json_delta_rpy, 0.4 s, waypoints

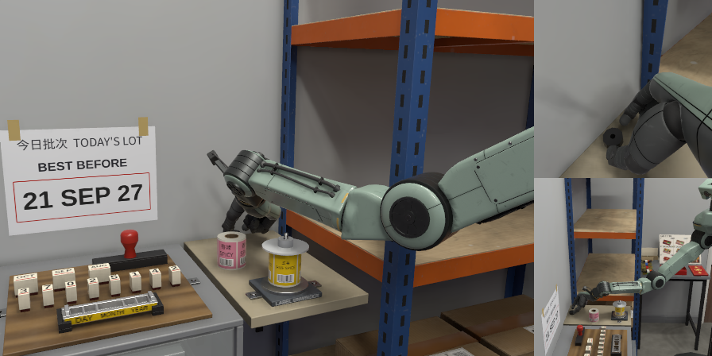R 784 448 914, 49 38 -79, 61 -79 0, 22, tips 20 27 148, 20 85 150, 8 52 88, -14 48 78. Base. Camera -319 548 1270, 97 -14 -21, -14 -99 2

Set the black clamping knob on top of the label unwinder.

{"arm": {"position": {"x": 9.1, "y": 6.8, "z": -14.0}, "rotation": {"roll": 0.1, "pitch": -0.4, "yaw": 0.8}, "grip": 0.23, "thumb": {"thumb_x": -0.5, "thumb_y": -2.7, "thumb_z": 0.4}, "index": {"index_x": -0.5, "index_y": 2.3, "index_z": 0.4}, "middle": {"middle_x": 0.0, "middle_y": 0.0, "middle_z": 2.0}, "ring": {"ring_x": 0.0, "ring_y": 0.0, "ring_z": 1.9}}, "base": {"forward": 0.4, "left": 0.0, "turn_left": 0.0}}
